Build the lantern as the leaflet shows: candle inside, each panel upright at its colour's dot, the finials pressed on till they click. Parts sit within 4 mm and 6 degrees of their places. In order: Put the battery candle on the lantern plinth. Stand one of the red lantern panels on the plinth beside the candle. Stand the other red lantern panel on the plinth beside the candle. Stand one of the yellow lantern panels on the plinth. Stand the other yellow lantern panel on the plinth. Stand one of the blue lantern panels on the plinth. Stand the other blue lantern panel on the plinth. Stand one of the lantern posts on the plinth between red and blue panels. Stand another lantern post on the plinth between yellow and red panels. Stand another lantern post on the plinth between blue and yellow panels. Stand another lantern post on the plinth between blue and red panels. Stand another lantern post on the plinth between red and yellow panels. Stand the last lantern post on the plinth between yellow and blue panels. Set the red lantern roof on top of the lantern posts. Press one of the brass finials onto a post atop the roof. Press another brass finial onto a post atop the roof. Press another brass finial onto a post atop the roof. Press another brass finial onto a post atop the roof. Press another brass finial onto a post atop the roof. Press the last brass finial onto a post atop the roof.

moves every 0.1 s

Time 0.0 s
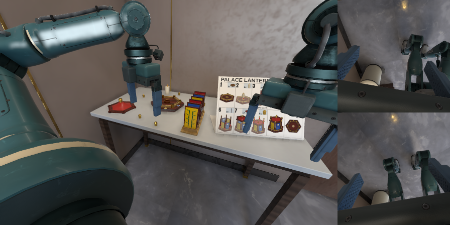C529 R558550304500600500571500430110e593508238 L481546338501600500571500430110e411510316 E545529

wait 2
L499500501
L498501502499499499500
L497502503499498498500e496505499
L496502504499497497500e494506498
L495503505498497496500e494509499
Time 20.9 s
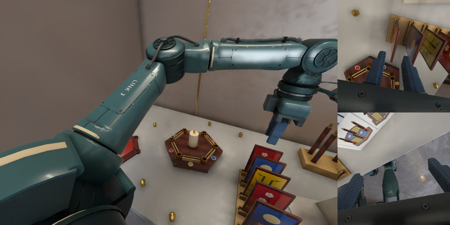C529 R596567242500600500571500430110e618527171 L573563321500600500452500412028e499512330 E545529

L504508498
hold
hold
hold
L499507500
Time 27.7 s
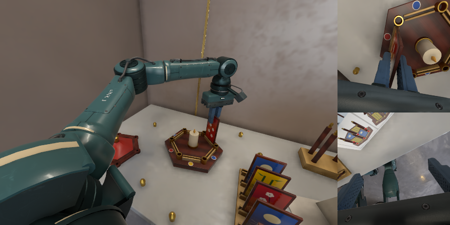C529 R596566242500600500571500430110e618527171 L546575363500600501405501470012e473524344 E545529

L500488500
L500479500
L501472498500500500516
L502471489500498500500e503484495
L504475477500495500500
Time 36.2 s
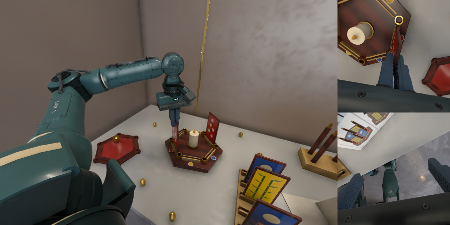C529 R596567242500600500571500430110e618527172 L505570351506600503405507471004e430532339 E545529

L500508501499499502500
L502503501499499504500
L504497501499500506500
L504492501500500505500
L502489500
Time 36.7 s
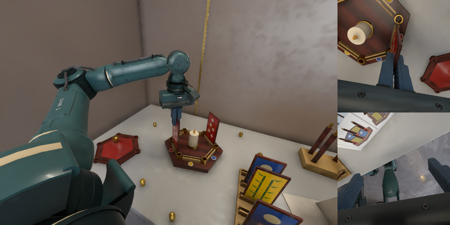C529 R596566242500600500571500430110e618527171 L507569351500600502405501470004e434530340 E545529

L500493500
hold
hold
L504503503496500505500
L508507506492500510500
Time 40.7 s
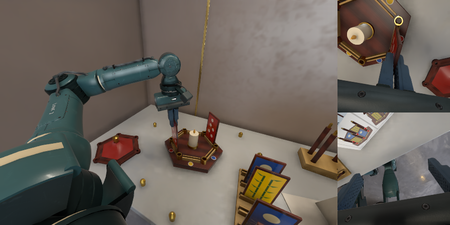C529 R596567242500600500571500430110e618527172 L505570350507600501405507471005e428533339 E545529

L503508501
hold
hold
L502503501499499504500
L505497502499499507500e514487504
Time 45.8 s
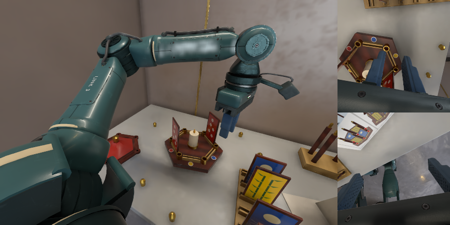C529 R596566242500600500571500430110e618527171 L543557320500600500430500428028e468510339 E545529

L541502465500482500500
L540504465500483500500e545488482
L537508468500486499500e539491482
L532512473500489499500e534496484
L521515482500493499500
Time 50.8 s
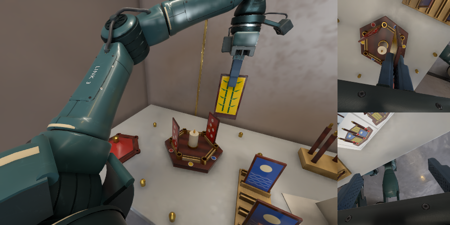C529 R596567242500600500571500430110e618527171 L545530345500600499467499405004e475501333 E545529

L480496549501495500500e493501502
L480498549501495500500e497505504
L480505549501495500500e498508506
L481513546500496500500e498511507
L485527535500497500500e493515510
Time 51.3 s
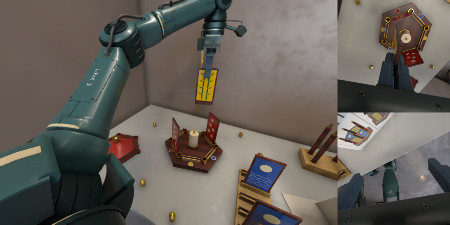C529 R596567242500600500571500430110e618527171 L534531371501600499476499403004e473504335 E545529

L491540523e487518511
L496549511501499500500e484520512
L499552503e483520511
L500550500e486519510
L500545500e490517508
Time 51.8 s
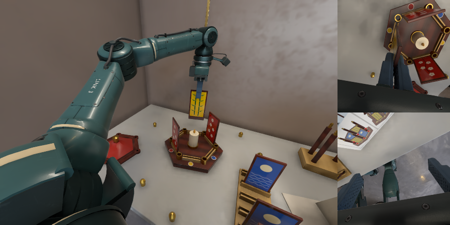C529 R596566242500600500571500430110e618527171 L531556377501600500478500402004e466514341 E545529

L500535499
L500523499
L500510500
hold
hold
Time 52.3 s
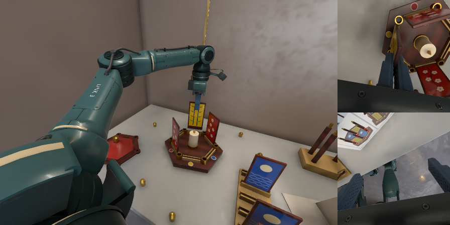C529 R596566242500600500571500430110e618527171 L531567377501600500478500402004e464519343 E545529

hold
L500504504494500501500
L500507508488500502500
L501509511486501501500
L501508510489500500500
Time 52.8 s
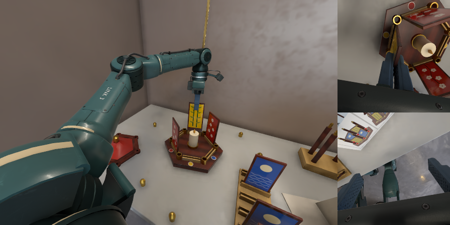C529 R596566242500600500571500430110e618527171 L531570381499599484478484404004e471522344 E545529

L500506506494500500500
L500504503
hold
L501500502
L501501501502500500500
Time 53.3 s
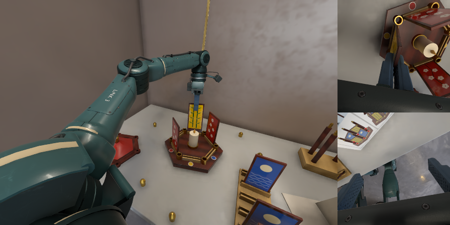C529 R596566242500600500571500430110e618527171 L531572382499598481478481404004e474524344 E545529

L501501498505500500500
L500502492510500500500
L499503489512500500500
L499502492509500499500
hold
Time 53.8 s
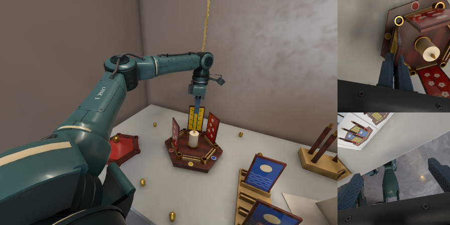C529 R596566242500600500571500430110e618527171 L531573378499600495478495403004e466522344 E545529

L500500500500500500500
hold
L500501499501500500500
L500503497503500500500
L499505495505500500500
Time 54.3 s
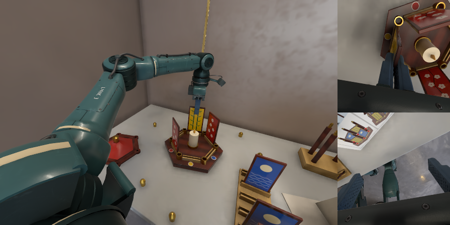C529 R596566242500600500571500430110e618527171 L531573377499600498478498402004e465522344 E545529

L499506496
L500505498501500500510
L501503499500500500508
hold
hold
L500499500
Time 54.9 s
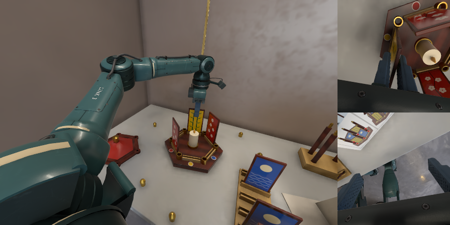C529 R596566242500600500571500430110e618527171 L531575376499600500478500402012e464522344 E545529

L500494500
L500488500
L500479500
L500472499500500500516
L502471489
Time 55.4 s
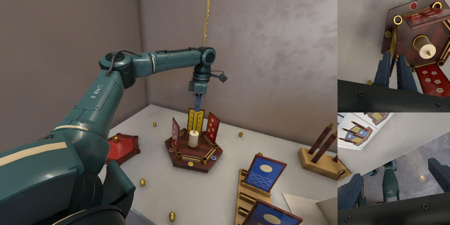C529 R596566242500600500571500430110e618527171 L531567376499600500478500402016e464519343 E545529

L503475477500501500500e498486495
L505482464500503500500e495486495
L507489454500503500500e494489496
L508494449500503500500e496492497
L508497449499504500500e499493497
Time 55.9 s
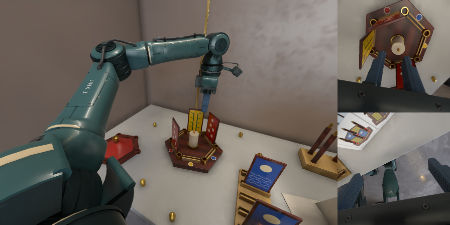C529 R596567242500600500571500430110e618527171 L534558356499600501474500403028e462513341 E545529

L508499449499504500500e502493496
L508500448499504500500e505492496
L508500448500504500500
L508500449500504500500
L507500449499505500500
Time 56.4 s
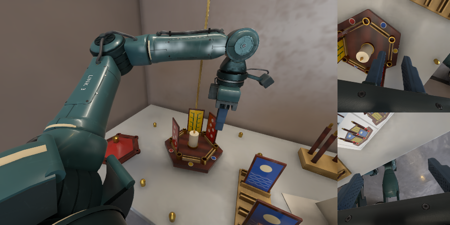C529 R596567242500600500571500430110e618527171 L539558328499600501467500406028e465509339 E545529

L508500449499505500500e516488492
L508500448499504500500e519485489
L508500448500504500500
L508500449500504500500
L508501449499504500500
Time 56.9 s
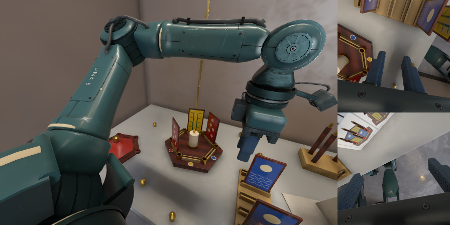C529 R596566242500600500571500430110e618527171 L543557300499600501459500409028e476502333 E545529

L508502449499504500500e527487483
L508504450500504500500e528487480
L507508454500503499500e528491481
L506513461499503499500e525495484
L504515474
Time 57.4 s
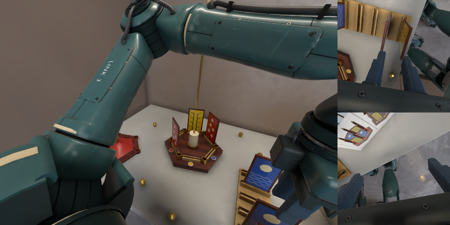C529 R596566242500600500571500430110e618527171 L547561275500600501453500412028e491496324 E545529

L502514486
L501508496
hold
L500500500
L500500500
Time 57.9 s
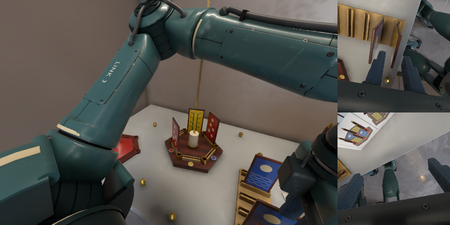C529 R596566242500600500571500430110e618527171 L548565271500600500453500412028e494497322 E545529

L500502500
L498507499500499500500
L497515498500498500500
L498523499
L499527500
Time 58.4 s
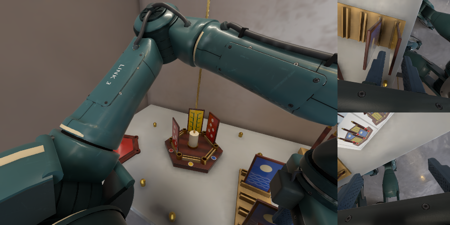C529 R596566242500600500571500430110e618527171 L547572271500600500454500411028e496499323 E545529

L500521500e507504499
L500512500
L500506500
L500504500
L500502500
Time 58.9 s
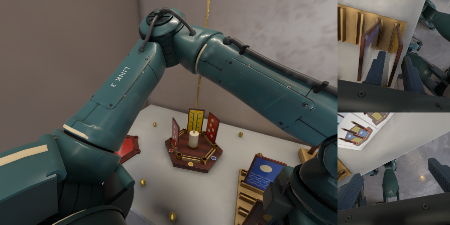C529 R596567242500600500571500430110e618527171 L547578271500600500454500411028e498500323 E545529

hold
L500500500500500500472
hold
hold
hold
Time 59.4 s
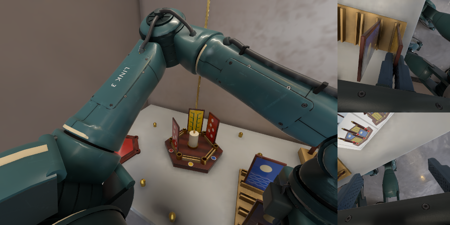C529 R596567242500600500571500430110e618527171 L547578271500600500454500411005e498500323 E545529

hold
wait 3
L500497500
L500493500
L500487500
L499482500
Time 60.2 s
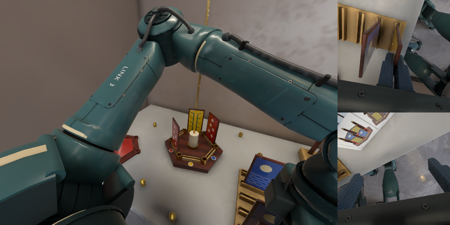C529 R596567242500600500571500430110e618527171 L547575271500600500454500411004e497500323 E545529

L494477503500499500500
L485474507
L470479515500498501500e465493511
L460486522500496501500e453497516
L459492532500495500500e447506520
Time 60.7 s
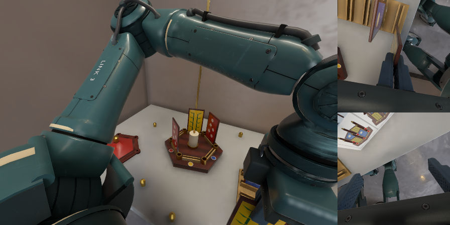C529 R596567242500600500571500430110e618527171 L536564277500600500457500410004e482496328 E545529

L464495541500494500500e445514522
L473496547500494501500e448519520
L479496551500494501500e453522515
L486497554501494501500e461523512
L490499556501494500500e467522509
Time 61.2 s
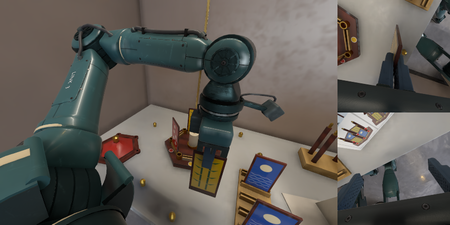C529 R596566242500600500571500430110e618527171 L521561302500600499467499405004e455507337 E545529

L495503556500494500500e474521507
L499507556500494500500e483518505
L503510553501495500500
L505512547501496500500
L505511536
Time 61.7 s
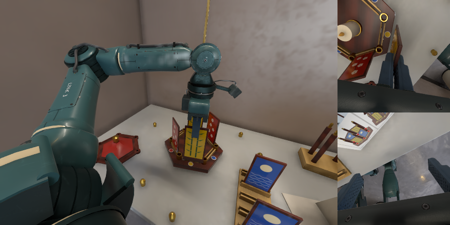C529 R596566242500600500571500430110e618527171 L521565330501600499477499403004e446516340 E545529

L504508525501499500500
L503504512501499500500
hold
hold
L500500500
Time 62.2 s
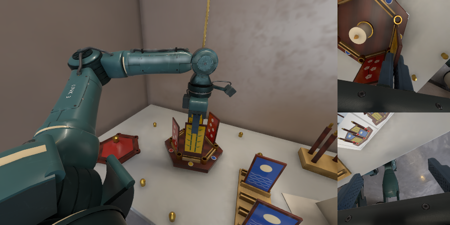C529 R596566242500600500571500430110e618527171 L522567336500600500478500402004e447518341 E545529

L500501500501500500500
L498504496506500498500
L495507492511500497500
L494508490512500496500
L495508490510500495500
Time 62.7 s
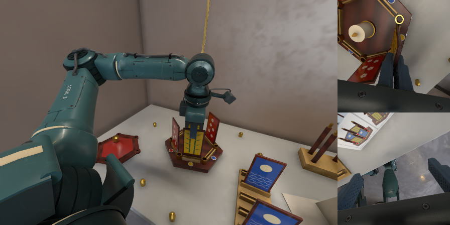C529 R596566242500600500571500430110e618527171 L520570333505599515479515404004e444518341 E545529

L497506494506500497500
L499504498
L500502499
L500502498
L500503499497500501500
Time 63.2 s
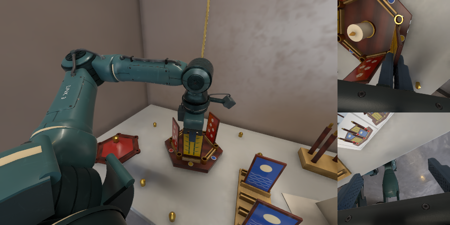C529 R596566242500600500571500430110e618527171 L520571331507598519479520404004e443518340 E545529

L501503502494500502500
L503504507490500504500e506500501
L505505510488500505500
L504506508491500504500
hold
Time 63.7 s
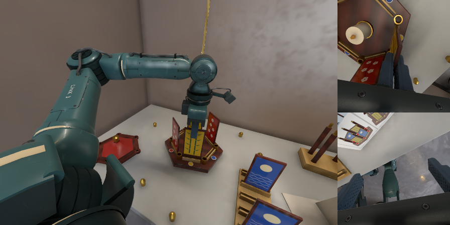C529 R596566242500600500571500430110e618527171 L521571335501600505478505403004e446518341 E545529

hold
hold
L501502503497500502500
L502497505495500503500
L502492504496501502500
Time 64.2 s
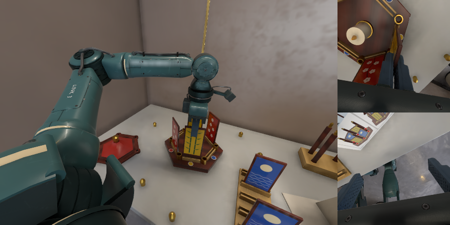C529 R596566242500600500571500430110e618527171 L522570336498600501478500402004e447518341 E545529

L501488501
L500491500500500500500
hold
hold
hold
L500504505493500500500
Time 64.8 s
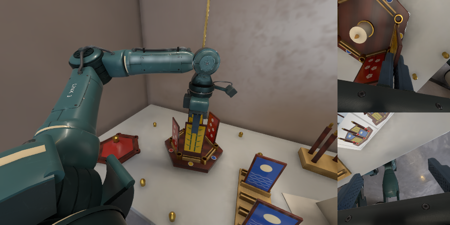C529 R596566242500600500571500430110e618527171 L522567336499600500478500403004e448517341 E545529

L500508510487500500500
L500509512486500500500
L500508510489501499500
L500506506494501499500
L500504503498500500500
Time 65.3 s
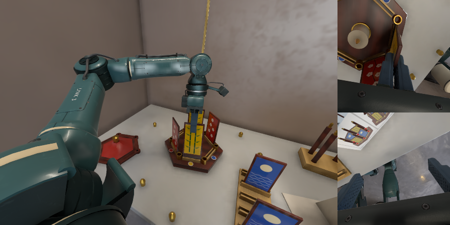C529 R596566242500600500571500430110e618527171 L522571341499598480477481405004e448522343 E545529

L500502501
L500502502
L500502501502500500500
L500503498505500500500
L500502492510500500500
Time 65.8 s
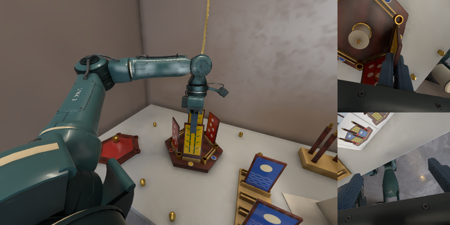C529 R596566242500600500571500430110e618527171 L522572341499598483477483404004e448522343 E545529

L500503488513500499500e497492497
L500502491509500499500e498492497
hold
hold
hold
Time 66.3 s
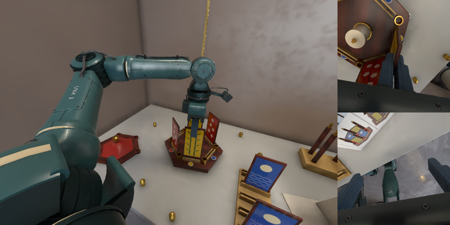C529 R596566242500600500571500430110e618527171 L522573338499600495478495403004e447520342 E545529

L500503497503500500500
L500506495505500500500
L500506496504501500500
L500504498501500501510
L500503500500500501508
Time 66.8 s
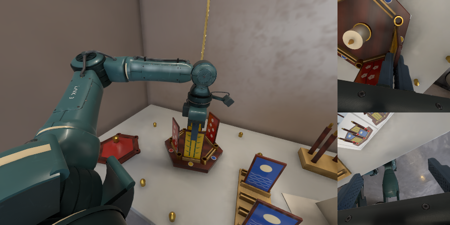C529 R596566242500600500571500430110e618527171 L522575336499600500477499403008e448519342 E545529

L500502500500500500500
hold
L500499500
L500494500
L500488500
